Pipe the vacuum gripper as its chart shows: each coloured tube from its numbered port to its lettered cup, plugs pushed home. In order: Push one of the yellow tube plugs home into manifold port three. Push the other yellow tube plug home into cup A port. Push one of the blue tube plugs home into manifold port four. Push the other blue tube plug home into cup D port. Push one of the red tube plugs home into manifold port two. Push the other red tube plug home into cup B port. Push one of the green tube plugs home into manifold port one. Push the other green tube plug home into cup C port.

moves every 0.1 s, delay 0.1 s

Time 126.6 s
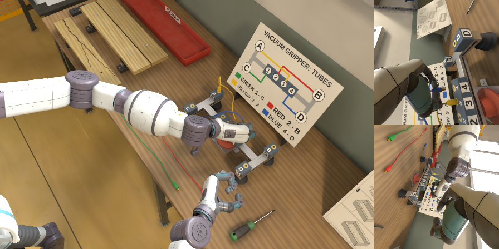C556 R544750354588540526476491597010t524537634i526579635m509554593e463716209 L556770428539554575409511540000t525457633i530430635m509444578e408738445

L500504500500501500500t501493497i498507497
hold
L499500500500500500500i501506497
Lt501492496m500500501
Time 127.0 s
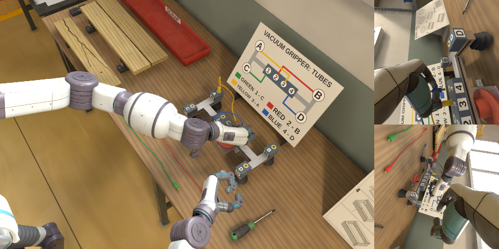C556 R544750354588540526476491597010t524537634i526579635m509554593e463716209 L556772427540553574409511541000t525457633i527430635m509444578e408739445

L500500500
hold
hold
hold
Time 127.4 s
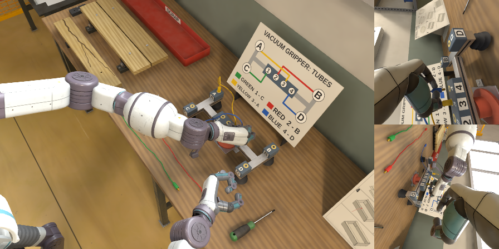C556 R544750354588540526476491597010t524537634i526579635m509554593e463716209 L556772428540553575409511540000t525457633i527430635m509444578e408739445

L500504498503500500500
L500507497506500501500
L500508497
L500506499
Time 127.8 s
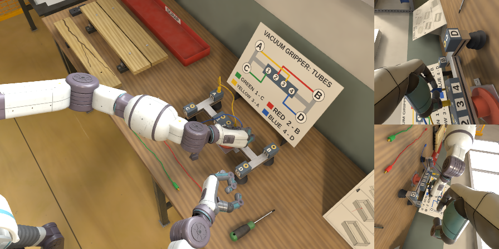C556 R544750354588540526476491597010t524537634i526579635m509554593e463716209 L556774427540550577409509541000t525457633i527430635m509444578e408739444

L500506500
L500506500
hold
hold
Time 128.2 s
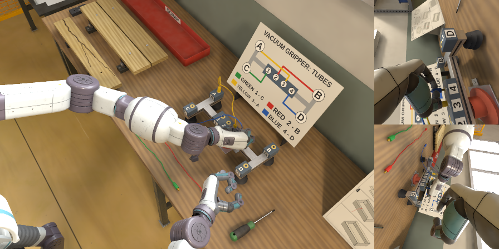C556 R544750354588540526476491597010t524537634i526579635m509554593e463716209 L556776427539550577409509541000t525457633i527430635m509444578e408740443

Lt502491496i502508496
hold
L500502501t502489495i502510495
L500505501t502488494i502511494
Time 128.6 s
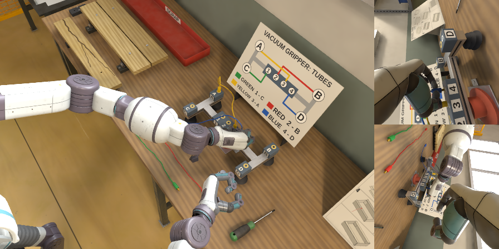C556 R544750354588540526476491597010t524537634i526579635m509554593e463716209 L556776427540550577409508541000t525457633i528430635m509444578e408740443

L500508501t502486493i502513493
L500510501t502485493i502514492
L500511501t503484492i502515491
L500512502
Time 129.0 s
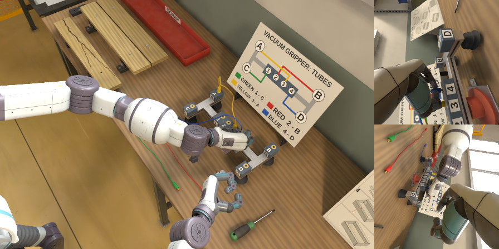C556 R544750354588540526476491597010t524537634i526579635m509554593e463716209 L556778427540550577409509541000t524456633i527430635m509444578e408741442

L500512502
hold
hold
hold
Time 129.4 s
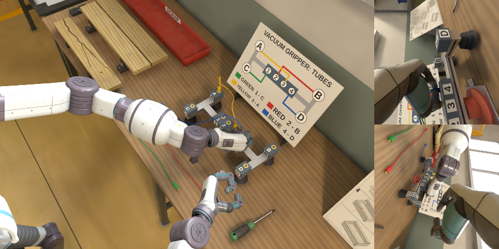C556 R544750354588540526476491597010t524537634i526579635m509554593e463716209 L556780427540550577409509541000t523456632i527429636m509444578e408742442

hold
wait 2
L500504501t503492497i502508496
L500503500t500499500i500501500
L500501500t500501500i500499500
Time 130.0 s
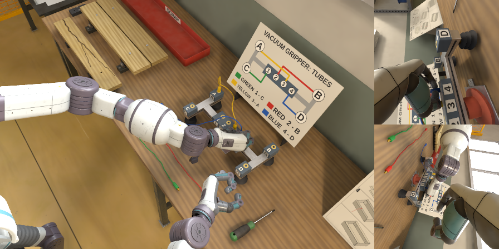C556 R544750354588540526476491597010t524537634i526579635m509554593e463716209 L556780427540550577409509541000t523456633i527429636m509444578e408742442

L499499499
L498495496t500502500i500499500
L495492492i500499500
L491490488t500505500i499495500m500500501e498497504
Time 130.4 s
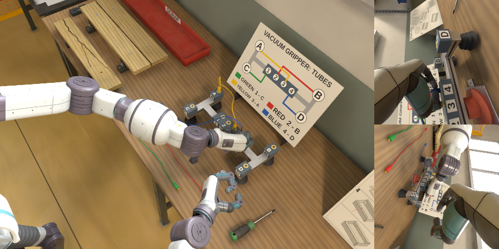C556 R544750354588540526476491597010t524537634i526579635m509554593e463716209 L556779426539550577409508541001t523457633i527428636m509444579e408742442

L486489490500502500500t501506500i499493499m500501506e494497510
L475487510501508499500t501504500m500502509e474495534
R499501503500501501500 L464486534501514499500m500502509e453491557
R493503514501502505500 L458486550500517498500m500500507e442484566
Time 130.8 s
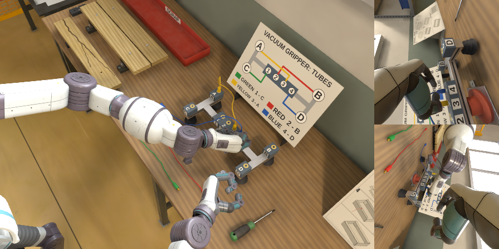C556 R544750353588540526476491597010t524537634i526579635m509554593e463715209 L550774424544549575412509546009t523463633i526422635m509445584e403741449

R486506527503504509500 L457486553500517498500m500499505e439478562
R480510539505507514500 L458486552500517499500m500499504e439471556
R476514547506510518500 L460486550500518499500e440465550
R474514551507510520500 L461486550500518499500e442458545
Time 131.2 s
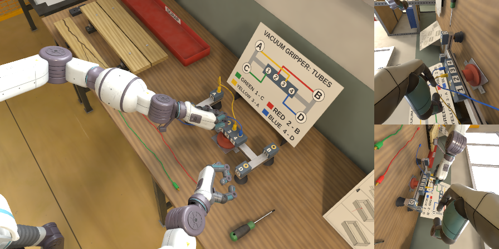C556 R539753364583550523483484597010t524537634i526579635m509554593e466725217 L532767444562546563425510566009t523463633i526421635m509445592e378732475

R473513553507510520500 L460487551500517499500e447451539
R474513552507510519500 L460486551500517499500e453442533
R475512551507510519500 L461486550500517499500e460435526
R475513549507509518500 L462486550500517499500
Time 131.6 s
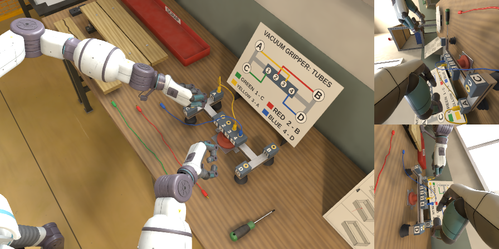C556 R527759386568571519503471596010t524537634i526579635m509554593e470748240 L516761464577544546445510583009t524463633i526421635m509445593e355713492

R475513549507509518500 L462486550500517499500
R475515550507510519500 L462486551500517500500
R475515551507510519500 L462487552501517500500
R475515552507510519500e487527559 L467488546500515500500
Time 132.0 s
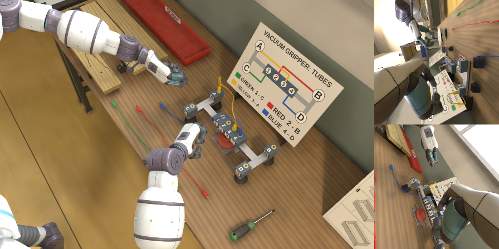C556 R515766407548586519526466590010t524537634i526579635m509554593e468765265 L500755483587541526467511594009t524463633i526421635m509445593e342690498

R474515552507509519500 L474491535500511501500
R475514551507509519500 L485494520500507501500
R475515550507510519500
R475516550508510519500
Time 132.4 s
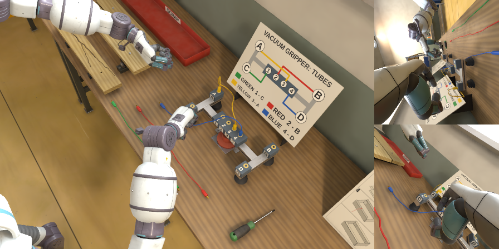C556 R503772430524594523547468582010t524537634i526579635m509554593e462775291 L488751497591541512483510598009t524463633i526421635m509445593e337682499

R475517550508510519500 L501500501
R474517550507510519500e481507543
R474516551507509519500e501492531
R475516551508509518500e516482523
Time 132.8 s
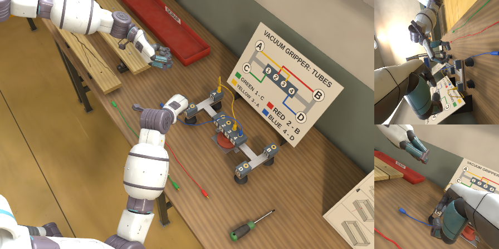C556 R491779452499595532567477570010t524537634i526579635m509554593e451782313 L489751498590541511483510598009t524463633i526421635m509445593e337682499

R476518549508510519500e513483523 L501500499
R479523543508510519500e495496525
R483526536508509518500
R491533518506506513500
